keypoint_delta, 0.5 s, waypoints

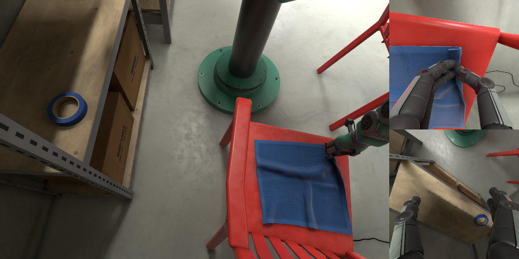R -207 315 736, 0 100 0, 58 0 -81, 126, tips 0 -75 146, 12 74 147, -12 74 147. L 512 774 248, 0 100 0, 99 0 -15, 0, tips 0 8 146, 12 -5 147, -12 -5 147. Camera 1226, 1 91 40, 100 -1 0

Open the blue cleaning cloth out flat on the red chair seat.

R500500500 L504498500543500494457500506t500533501i500466501m500467502
